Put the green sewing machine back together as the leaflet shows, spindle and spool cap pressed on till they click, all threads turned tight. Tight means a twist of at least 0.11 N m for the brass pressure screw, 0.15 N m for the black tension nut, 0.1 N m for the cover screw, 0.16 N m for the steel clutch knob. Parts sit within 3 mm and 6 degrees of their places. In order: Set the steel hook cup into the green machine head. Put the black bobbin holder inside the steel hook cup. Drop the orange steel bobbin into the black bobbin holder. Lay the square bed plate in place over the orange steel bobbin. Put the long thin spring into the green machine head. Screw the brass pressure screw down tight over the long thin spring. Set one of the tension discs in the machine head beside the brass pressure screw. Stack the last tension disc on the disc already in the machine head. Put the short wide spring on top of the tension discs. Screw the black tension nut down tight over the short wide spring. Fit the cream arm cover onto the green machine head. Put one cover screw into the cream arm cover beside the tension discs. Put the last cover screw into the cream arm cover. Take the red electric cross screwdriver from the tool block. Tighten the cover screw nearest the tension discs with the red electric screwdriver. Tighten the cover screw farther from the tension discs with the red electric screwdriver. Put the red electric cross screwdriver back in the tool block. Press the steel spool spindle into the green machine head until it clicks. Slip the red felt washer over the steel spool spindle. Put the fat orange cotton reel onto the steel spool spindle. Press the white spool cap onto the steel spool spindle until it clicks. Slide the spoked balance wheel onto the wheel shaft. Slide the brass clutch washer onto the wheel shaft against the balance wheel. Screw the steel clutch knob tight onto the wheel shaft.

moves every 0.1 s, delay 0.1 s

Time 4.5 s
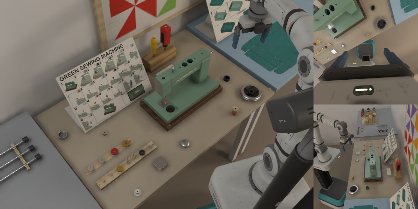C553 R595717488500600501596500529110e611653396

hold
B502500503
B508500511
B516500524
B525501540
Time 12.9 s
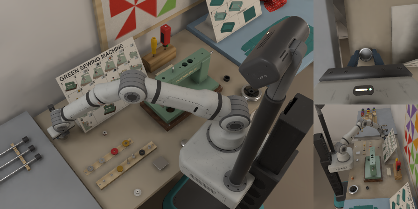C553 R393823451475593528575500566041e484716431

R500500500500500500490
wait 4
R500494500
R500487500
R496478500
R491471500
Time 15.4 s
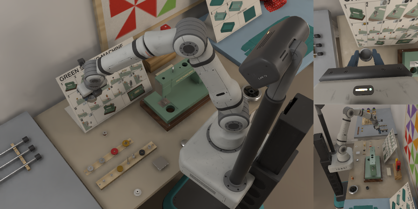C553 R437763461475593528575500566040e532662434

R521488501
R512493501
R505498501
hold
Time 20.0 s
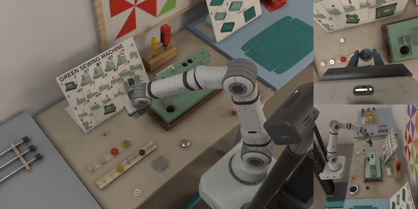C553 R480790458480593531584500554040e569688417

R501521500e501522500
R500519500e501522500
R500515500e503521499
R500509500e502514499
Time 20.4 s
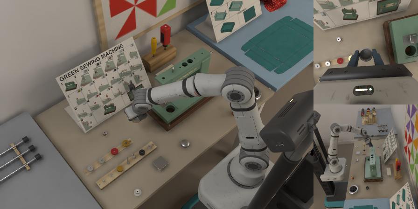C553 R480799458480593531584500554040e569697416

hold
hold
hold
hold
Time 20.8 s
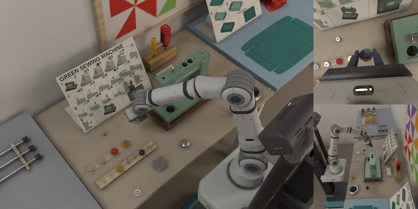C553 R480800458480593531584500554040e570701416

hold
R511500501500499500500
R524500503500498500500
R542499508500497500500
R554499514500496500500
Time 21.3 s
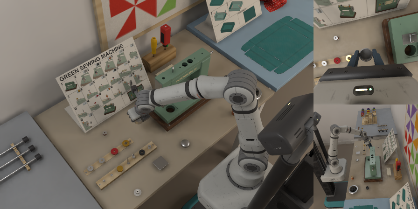C553 R484800458479593531583500556040e573700416

R559500521500496500500
R557501528500495500500
R551504534500495499500
R544507537500495499500
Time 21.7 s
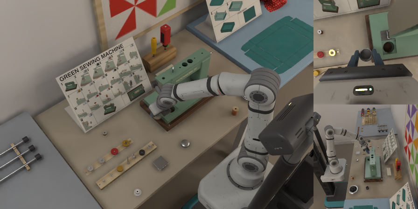C553 R506800466477593530580501561040e589696414

R529508532
R515507523500498500500
R505505514
R501503507
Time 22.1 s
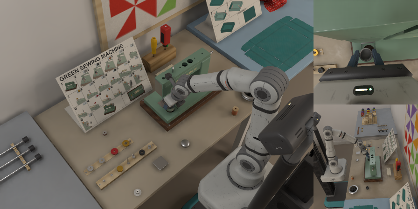C553 R519803479476593528576500565040e593695415

R499501503
hold
hold
hold
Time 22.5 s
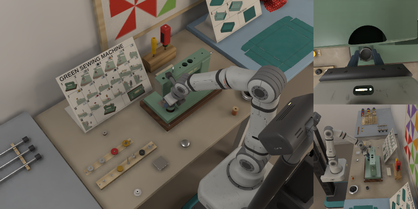C553 R520804481476593528576500565040e592695416

hold
R500500500500499500500
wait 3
R501501500
R502503500
R502505500
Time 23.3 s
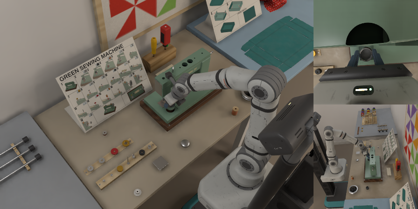C553 R520804481475593528576500566040e592695416

R501506500
R500506500
R500506500
R500505500
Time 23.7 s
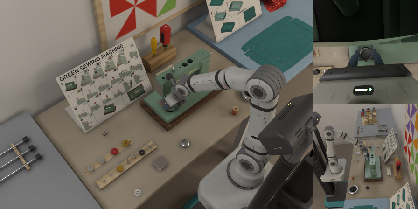C553 R520807481475593528576500566040e591696417

R500504500
R500503500
R500503500
R500503500
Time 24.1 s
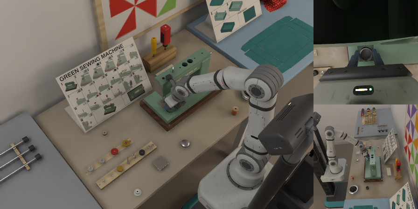C553 R520809481475593528576500566040e590696418

R500503500
R501503500
R501504499
hold
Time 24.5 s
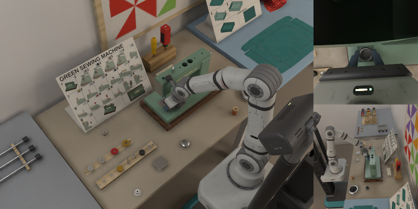C553 R520810481475593528576500566040e589696419

hold
hold
R501500499500500499510
hold
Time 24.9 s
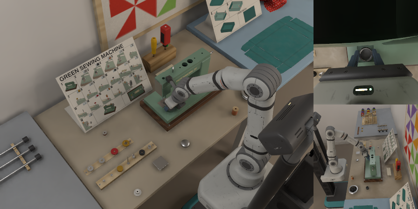C553 R520810481475593528576500565040e589696419

hold
hold
hold
hold
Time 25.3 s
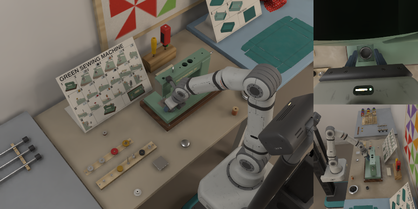C553 R520811481476593528576500565050e589696419

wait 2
R501494499
R503489497
R504488497
R506491499
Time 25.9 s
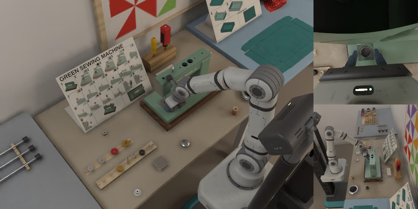C553 R521808480476593528576500565050e590696417

R515493506499499500500
R527492513499498499500
R540493522499498499500
R548496529499497499500
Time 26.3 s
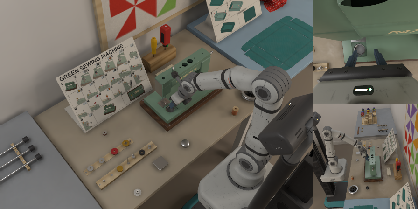C553 R528805483476593527574500567050e594695415

R552498533499497499500
R551500536499497498500
R550500537499497498500
R550500538498497498500
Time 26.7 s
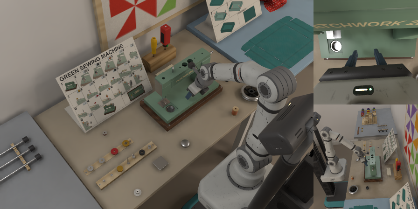C553 R549804497476594524571500570050e598695415

R550500539498496498500
R549500540499496498500
R547501542499497498500
R546502543499497498500
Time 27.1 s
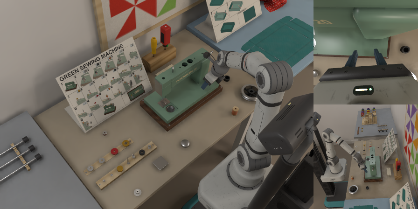C553 R569804513476595521567501574050e599696424

R543505545499497497500
R539507546499497497500
R530511547499497498500
R521514546499497499500
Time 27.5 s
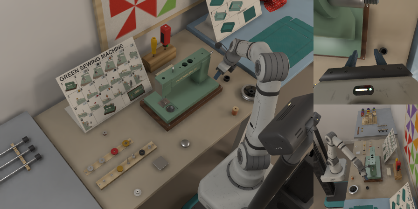C553 R585805531478596518564500577050e601700439

R510516538499497499500
R502514528500498498500
R498510517
R497505510
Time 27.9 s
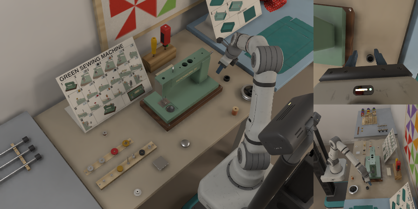C553 R589811545479597516561500579050e603707455

R498502504500500500500
hold
R500500500
hold
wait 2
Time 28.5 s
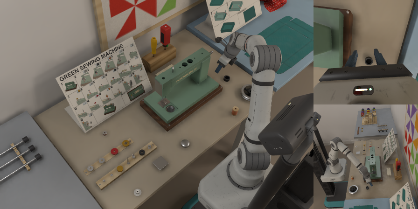C553 R588812546479597516561500579050e602708458

hold
R505504498501500501497
R510508495502500503500
R517514491503500505500
R520517489504500505500
R519520490504500505500
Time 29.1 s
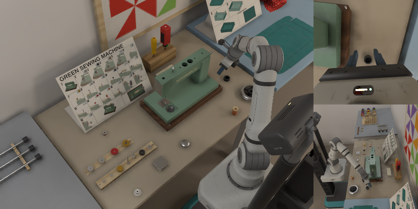C553 R592815545476595518561500579047e604708457

R514519492503500504500
R508515496502500502500
R503508498
R500503500
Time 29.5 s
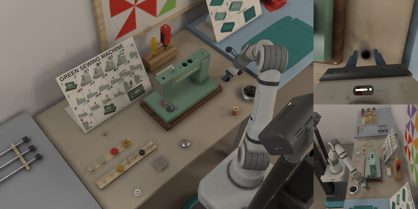C553 R598823542471593522561500579047e608709458

R500501500
hold
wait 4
R500500500500500500460
R500500500500500500460
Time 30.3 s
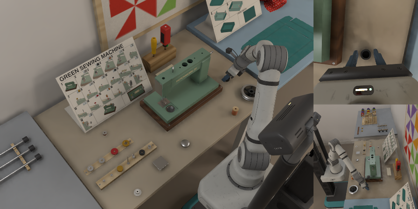C553 R598824542471593523561500579047e608709458

R500500500500500500460
R500500500500500500460
R500500500500500500463
hold
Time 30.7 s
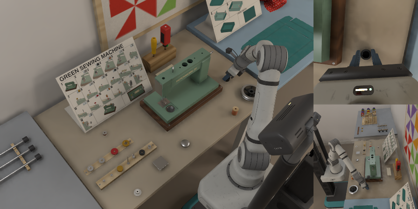C553 R598824542471593523561500579032e608709458

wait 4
R500494500
R499487499
R497479497
R493473493500501500500
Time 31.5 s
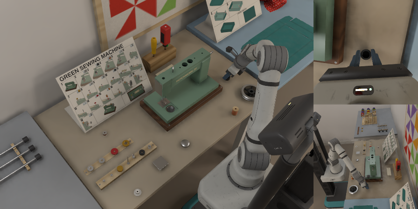C553 R598820541471593523561500579032e608708457

R483467483500502500500
R473463472500503500500
R463466463500503500500
R457472460499503500500
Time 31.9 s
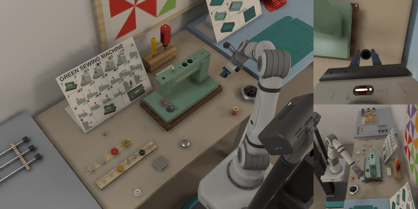C553 R590807533472593524563499577032e605702445

R452480459499503500500
R450486457499503501500
R449492456500503501500
R448496456500503500500
